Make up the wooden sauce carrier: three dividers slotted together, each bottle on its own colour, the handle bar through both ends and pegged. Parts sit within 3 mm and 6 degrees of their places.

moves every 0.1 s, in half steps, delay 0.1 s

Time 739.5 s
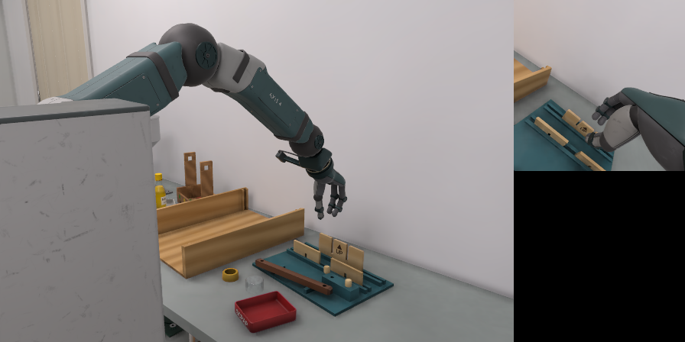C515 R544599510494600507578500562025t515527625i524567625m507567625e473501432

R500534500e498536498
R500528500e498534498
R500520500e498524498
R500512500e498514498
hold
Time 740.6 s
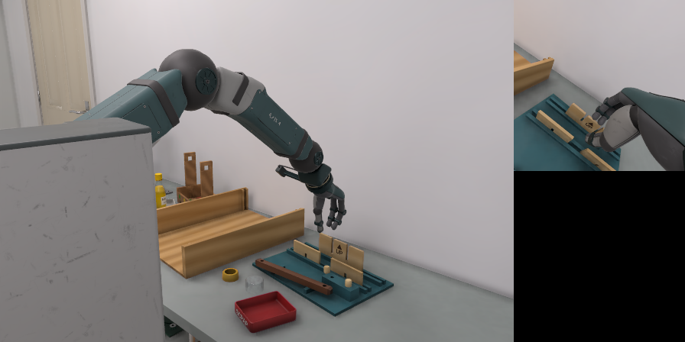C515 R544607509495600506578500562025t515527625i524567625m507567625e472511431

R493534447509508495500
R492540437509508495500
R492542437507508495500
R493542447507508495500
R498536462504506496500
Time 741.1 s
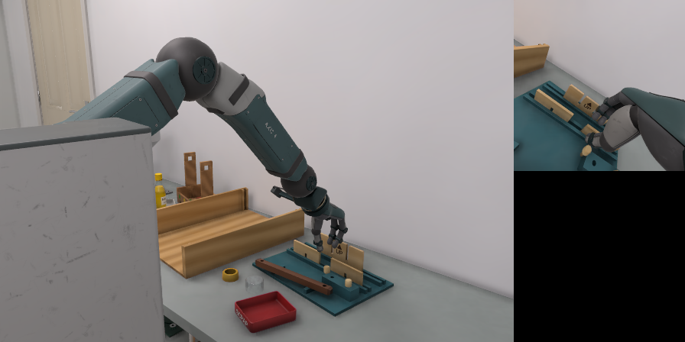C515 R542616497500599513582493557025t515527625i524567625m507567625e473507427

R498528480
R499520490
R500510496500500500500
hold
hold
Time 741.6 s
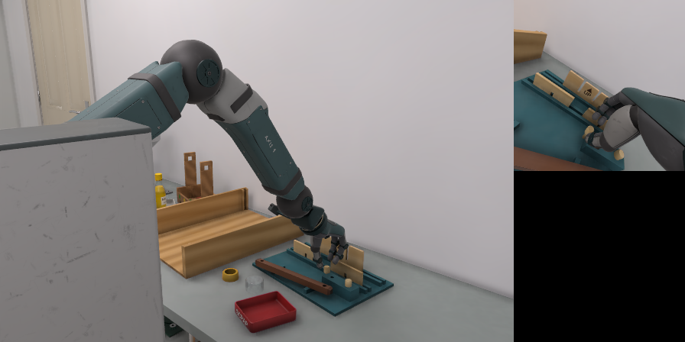C515 R542622491502599515583490554025t515527625i524567625m507567625e474508426

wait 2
R500504502
R500510502
R498516502
R498518500
R500514500
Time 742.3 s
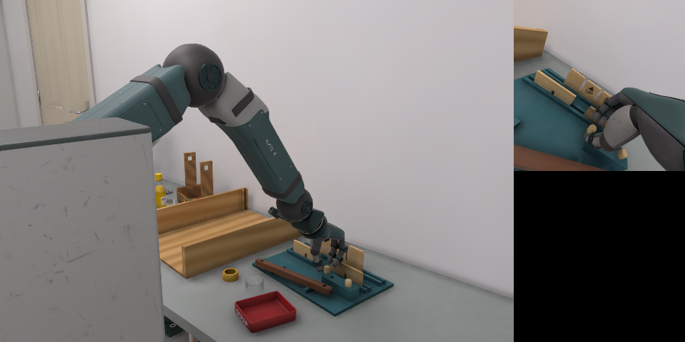C515 R542625491502599515583490554025t515527625i524567625m507567625e475509427

R500510500
hold
R500502500
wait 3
Rt500506500i500496500m500495500
hold
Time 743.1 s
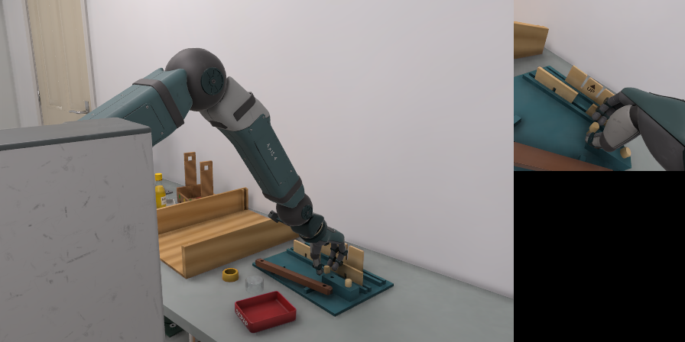C515 R542627492502599515583490554025t515527625i524567625m507567625e476511427

Rt500506500i500496500m500494500
Rt500506500i500496500m500494500
Rt500505500i500496500m500494500
Rt500505500i500496500m500494500
Rt500501499i500495500m500499499
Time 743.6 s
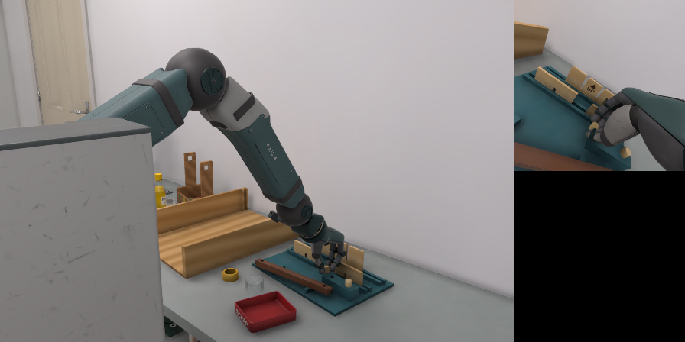C515 R542627492502599515583490554010t515534625i524561625m507559626e476511427

Rt500504499i500499500m500498499
Rt501509497i499498499m499496498
Rt501514495i499497498m499494497
Rt501511497m500495498
Rm500495498
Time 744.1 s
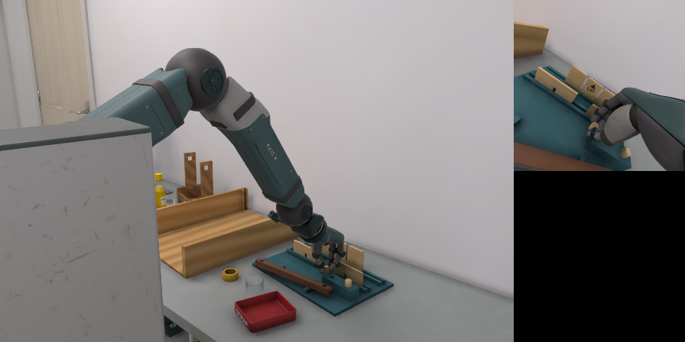C515 R542627492502599515583490554007t516536624i524560625m506557625e476511427

Ri499495498
Rt500509497i499495499
hold
hold
R500490500
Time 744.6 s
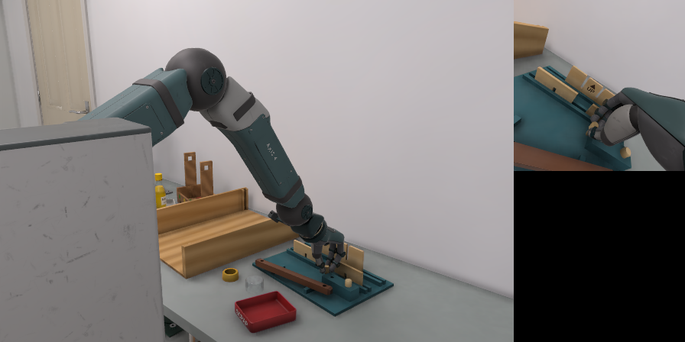C515 R542627492502599515583490554007t516537624i524560625m506557625e476511427

R498480500
R498468500
R498462500
R503466494502504500500
R503478486504508502500
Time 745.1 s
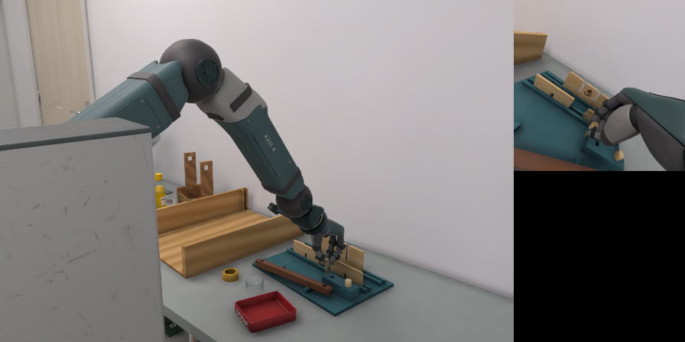C515 R541621492502599515583490554007t516537624i524560625m506557625e474507426

R506490478506510503500
R508498475506512503500
R508500475508512505500
R508502477506512505500
R506506482504508502500
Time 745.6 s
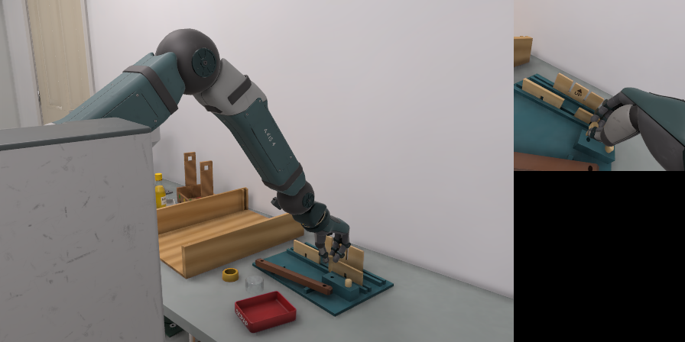C515 R543618487501598520588490546007t516537624i524560625m506557625e474504423

R503510490
R500510496500502500500
hold
hold
R500498500500500500500
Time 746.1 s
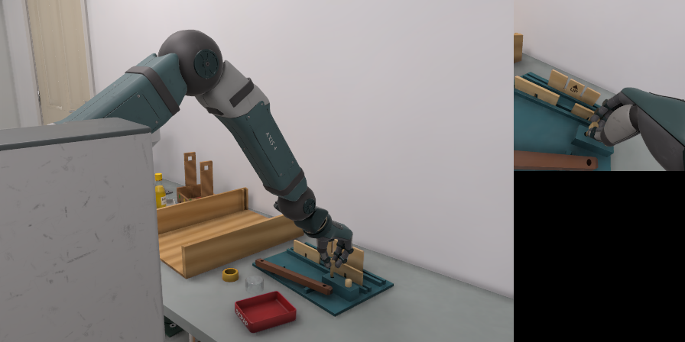C515 R544620484500598522590490542007t516537624i524560625m506557625e475504422

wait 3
R500502500
R500504502502502500500
R500506500
R500510500
R500514500
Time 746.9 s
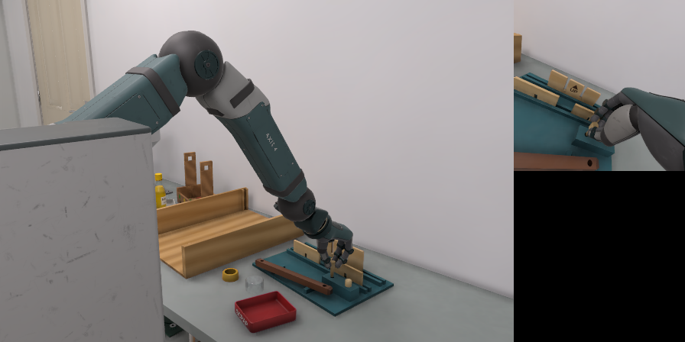C515 R544620484500597523591490541007t516537624i524560625m506557625e475505422

R500516500
R500520500
R500520500
R500518500
R500512500
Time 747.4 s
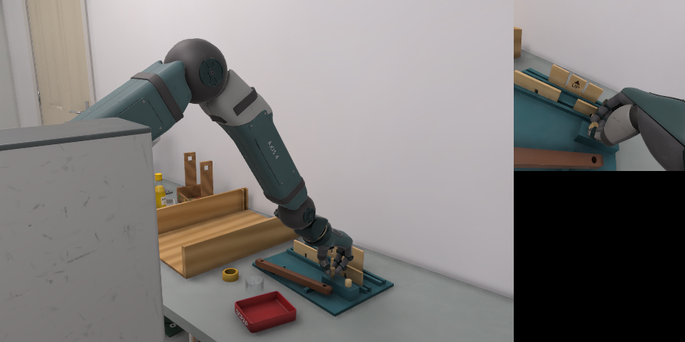C515 R544625484500597523591490541007t515537624i524560625m506557625e476508423

R500506500
hold
Rt499509497i499494498
hold
hold
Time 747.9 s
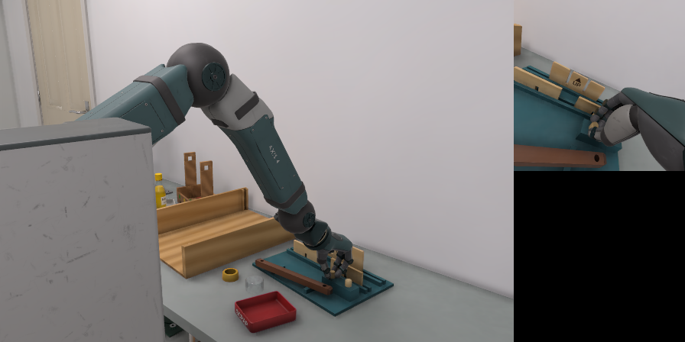C515 R544626484500597523591490541007t515537624i524560625m506557625e477509424

Rt500505499i500497499m500498499
Rt501500500i500501500m500499500
Rt501498500i500503500m500502500
Rt501496500i500505500m500504500
Rt500491499i500509500m500510499
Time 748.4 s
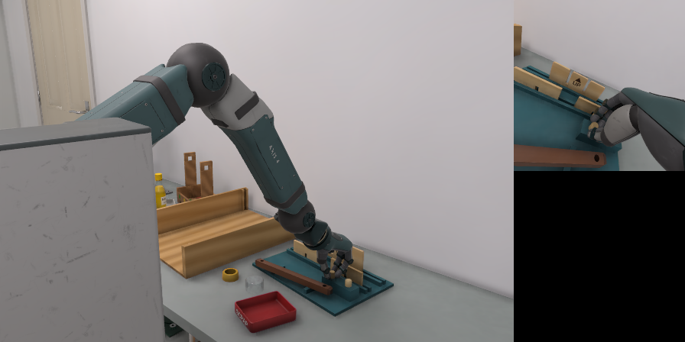C515 R544626484500597523591490541009t515535625i524561625m506558626e477509424

Rt500492500i500507500m500509500
Ri500503500m500506500
Rt500498500i500499500
hold
hold
R500496500
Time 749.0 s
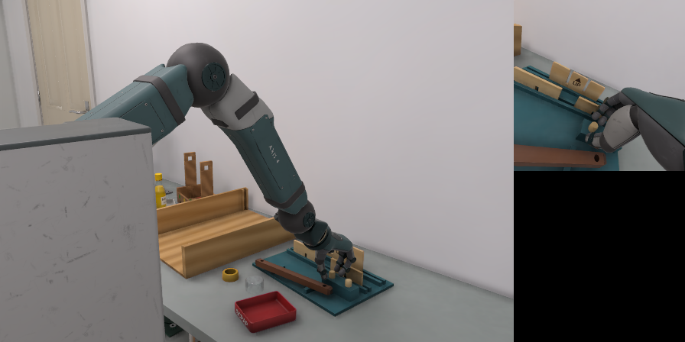C515 R544626484500597523591490541025t515527624i524567625m506567625e477509424

R500486500
R500470500
R500452500
R504446516498498500500
R514454545494492501500
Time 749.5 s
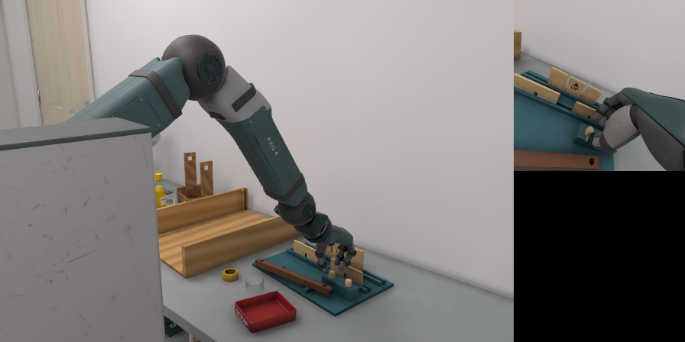C515 R544620484501597523591490541025t515527624i524567625m506567625e475505422

R523468574490486503500
R528486591488482503500
R528494591488482501500
R526496583490484501500
R520496570492488501500
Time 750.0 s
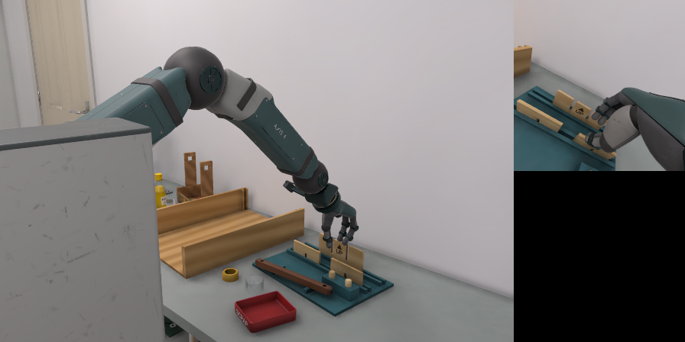C515 R550613502496599514585496553025t515527624i524567625m506567625e475512428

R517498556494490501500
R512498539496492500500
R508498527
R503498514500498500500
hold
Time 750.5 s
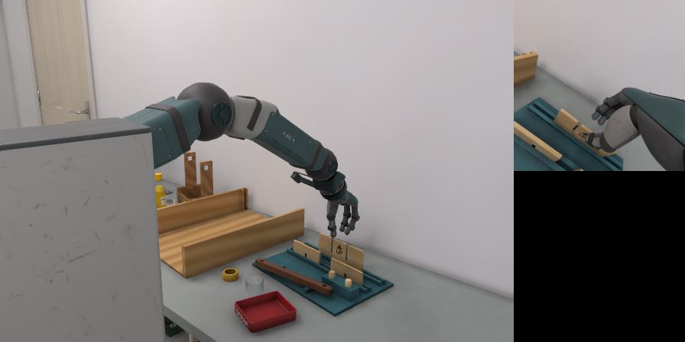C515 R554613516494600508580500560025t515527624i524567625m506567625e478525435

hold
hold
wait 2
R500508500
R500518500
R500532502
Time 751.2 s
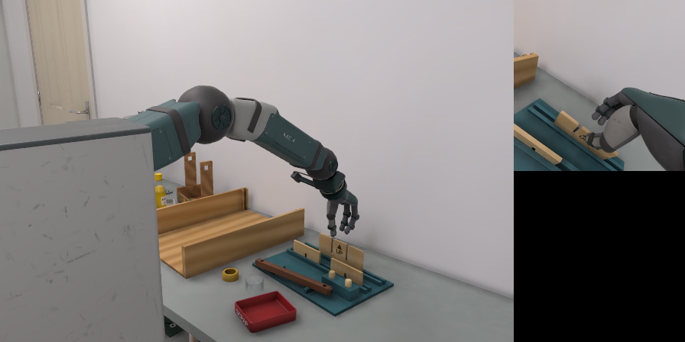C515 R554613516494600508580500560025t515527624i524567625m506567625e478526435

R500540502500498500500
R500542500
R500538500
R500526500
R500518500
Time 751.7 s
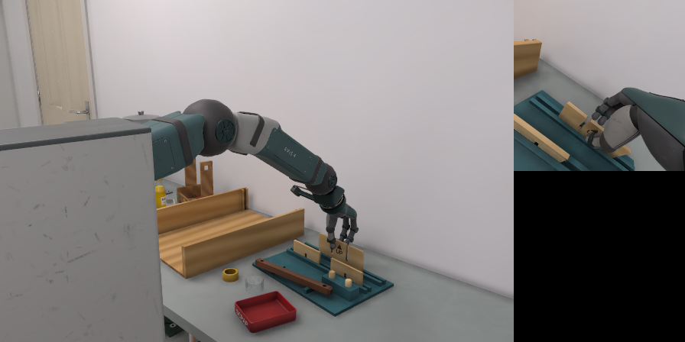C515 R554623516494600507580500561025t515527624i524567625m506567625e479532436

hold
R500502500500500500500
hold
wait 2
Rt500504500i500496500m500495500
hold
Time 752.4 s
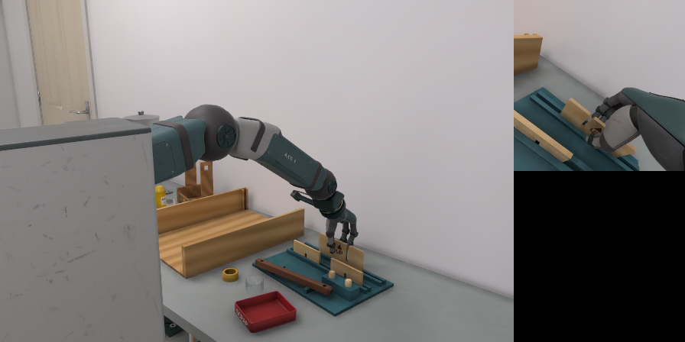C515 R554625517494600508580500561025t515527624i524567625m506567625e479534437

Rt500504500i500495500m500495500
Rt500504500i500495500m500495500
Ri500495500m500495500
Rt500503500i500495500m500495500
Rt500504500i500495500m500495500
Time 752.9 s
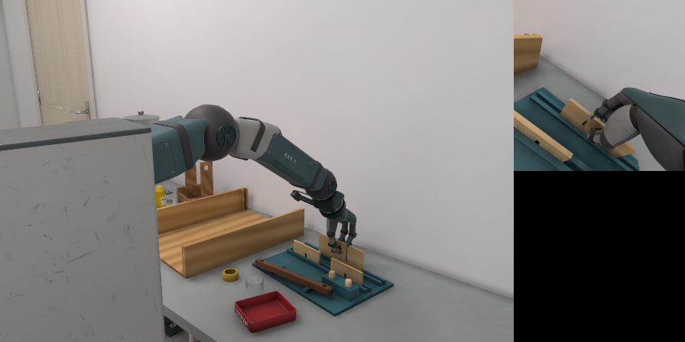C515 R554625517494600508580500561011t516533624i524559625m506559625e479534437

Ri500495500m500495500
Rt499504500i500495500m500495500
Rt499504500i500495500m500495500
Rt500503499i499499499m500498499
Rt501509497i499496498m500496497
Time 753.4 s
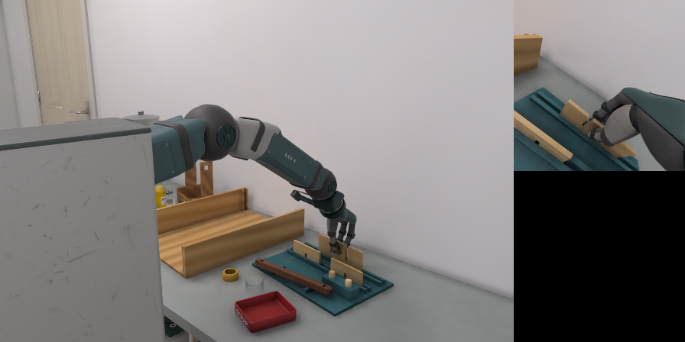C515 R554625517494600508580500561003t515535625i524553626m506554626e479534437

Rt502516494i498494497m499494496
Rt502517494i498493497m499493496
Ri498492497m499492496
hold
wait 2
R498488498
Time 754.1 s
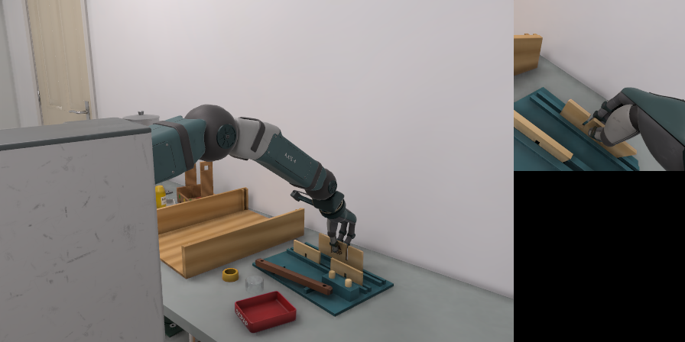C515 R554625517494600508580500561001t515537624i524553625m506554625e479534437

R498474498
R500452500
R498432498
R491412491
R484402480498498500500
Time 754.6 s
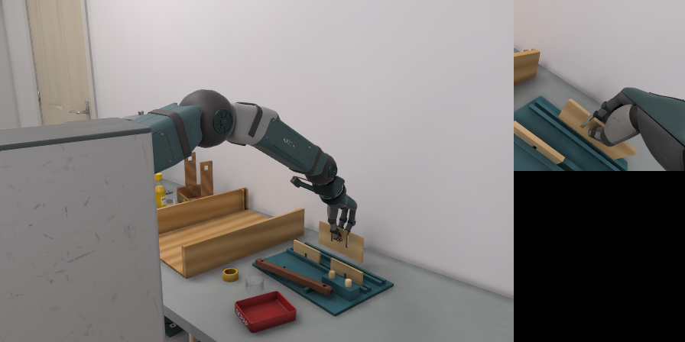C515 R553614516494600508580500560001t515537624i524553625m506553625e478528436

R478396476496496498500
R475396472496496498500
R473398471496496500500
R473398469496496500500
R475406472496496500500
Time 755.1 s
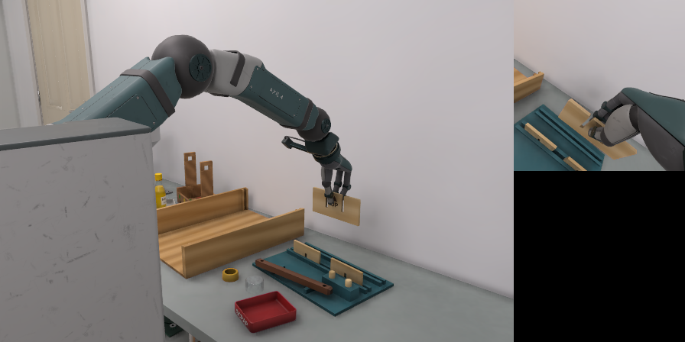C515 R547587509496600505578500563001t515537624i524553625m506553625e471506428

R478416476496496500500
R482432480
R485446485498498500500
R489462489498498500500
R494476495
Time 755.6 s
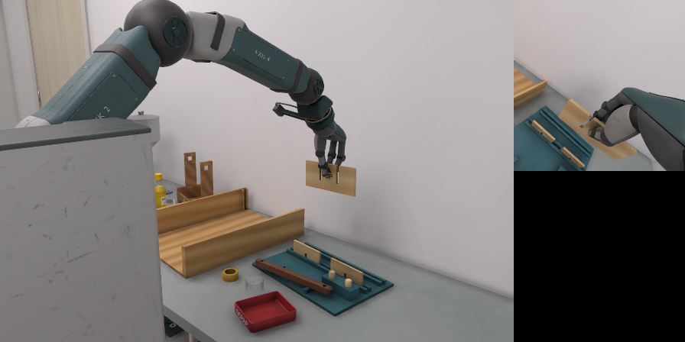C515 R542568503497600503576500565001t515537624i524553625m506553625e463493421

R498490498
hold
hold
hold
B501500500
B506500499
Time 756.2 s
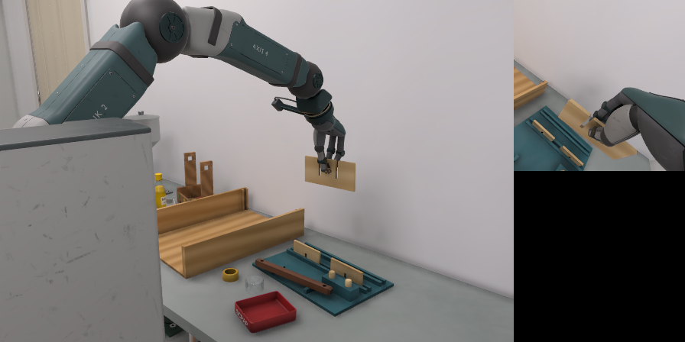C515 R542566503497600503576501565001t515537624i524553625m506553625e462492420

B512500499
B519500499
B525500498
B532500497
B537500497
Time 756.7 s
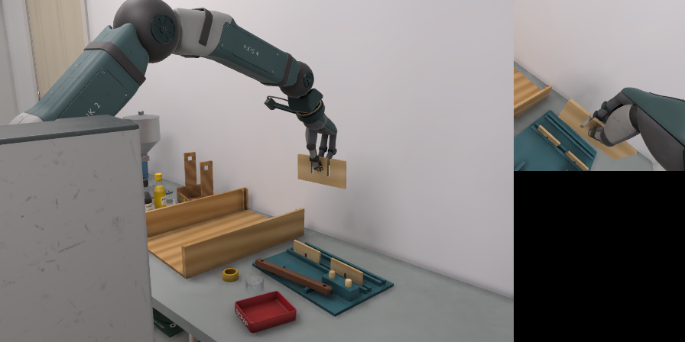C515 R537566509497600503576501565001t515537624i524553625m506553625e458492426

B543500497
B548500496
B553500495
B557500495
B561500495
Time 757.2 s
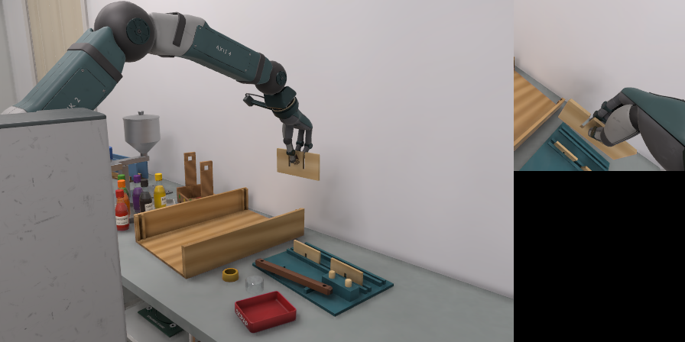C515 R523566528497600503577501564001t515537624i524553625m506553625e444492444

B565500495
B568499494
B571499494
R500500500 B573500495
B574500496
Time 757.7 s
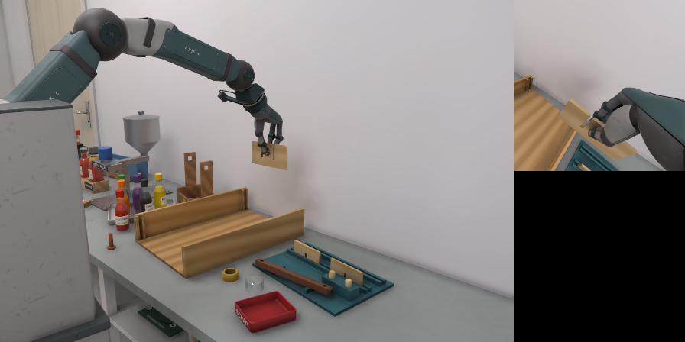C515 R505566554497600503578501562001t515537624i524553625m506553625e425492471

B575499494
B576499493
B575500495
B574500496
B573500494
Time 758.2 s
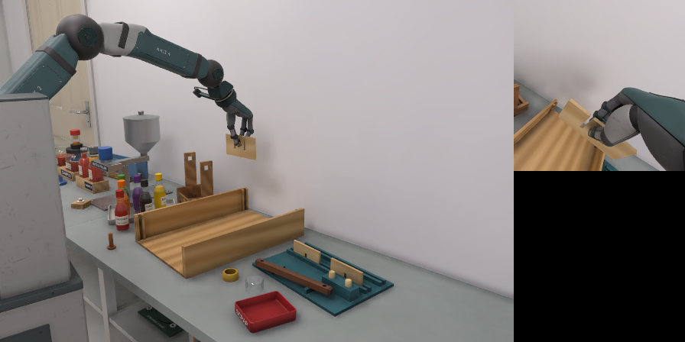C515 R484566584497600503579501561001t515537624i524553625m506553625e402492503

B571499494
B568500494
B565500496
B562500496
B558500495
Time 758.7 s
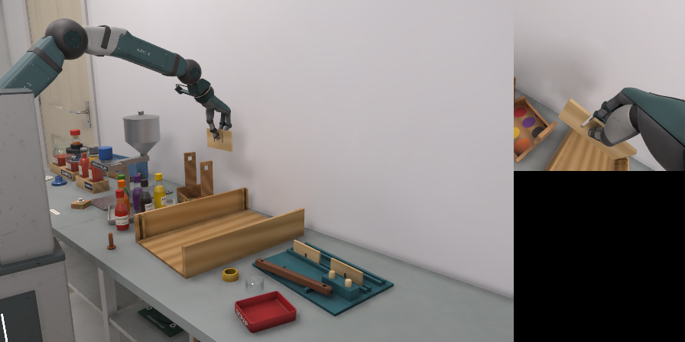C515 R466566612497600503580501559001t515537624i524553625m506553625e382492532

B553500495
B548500495
B542500496
B537500497
B532500497
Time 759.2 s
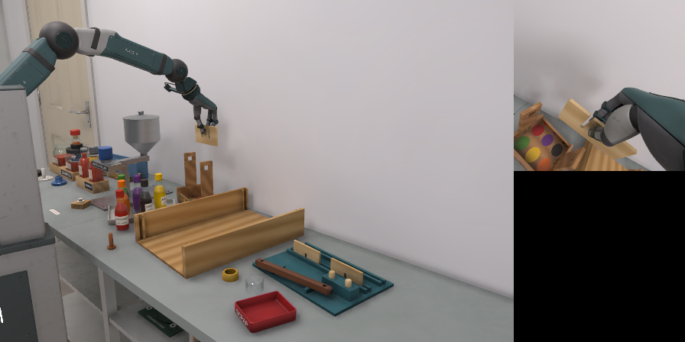C515 R453566632497600503581501558001t515537624i524553625m506553625e368492555

B526500498
B519500499
B512500499
B506500500
hold
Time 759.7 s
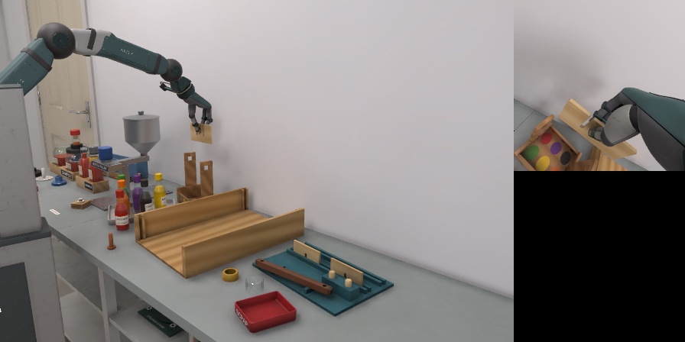C515 R448566640497600503582501558001t515537624i524553625m506553625e362492565

hold
R498510500 B500500500
R496522502
R494536503502500500500
R494544503502500498500
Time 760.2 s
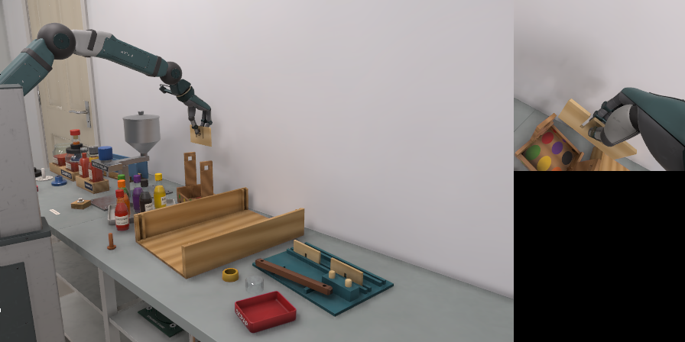C515 R448569640497600503582501558001t515537624i524553625m506553625e361492566

R494538501
R496524502
R498510502
hold
hold
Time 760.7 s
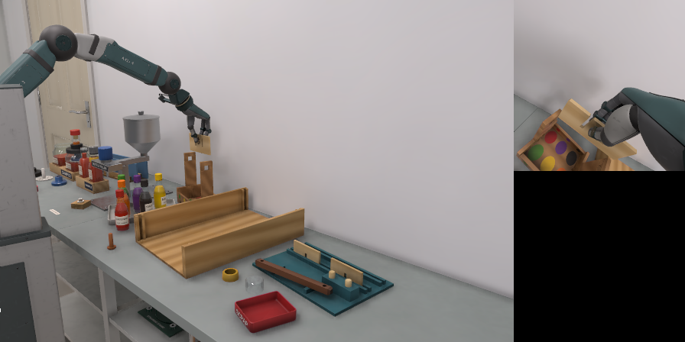C515 R447576641498600504582500558001t515537624i524553625m506553625e362494567

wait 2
R500504500
R500508498
R500512498498498500500
R500514500
R500512500
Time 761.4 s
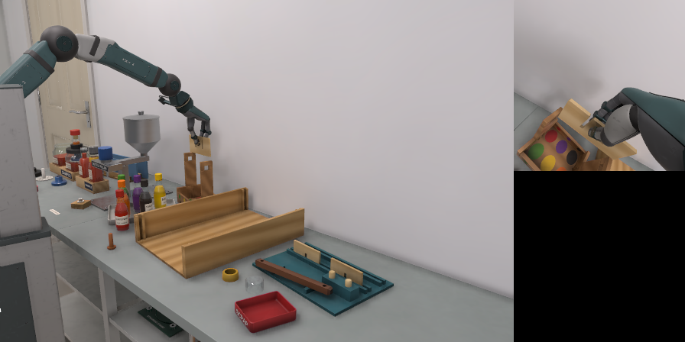C515 R447578641498600503581500558001t515537624i524553625m506553625e363494567

R500508500
R498504504
R495502508
hold
hold
